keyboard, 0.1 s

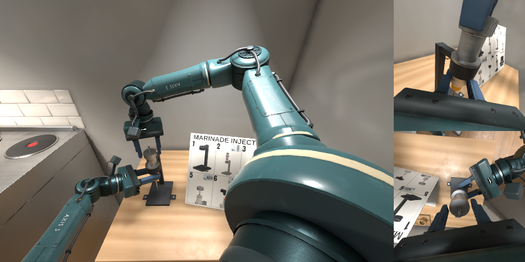R -165 333 399, 1 100 -1, -95 1 -30, 53. L -164 440 400, 78 26 57, 59 -1 -80, 33. Base. Head -49 32. Camera 1352, 0 52 85, 100 0 0

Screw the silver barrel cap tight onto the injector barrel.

R> x39 L> x33
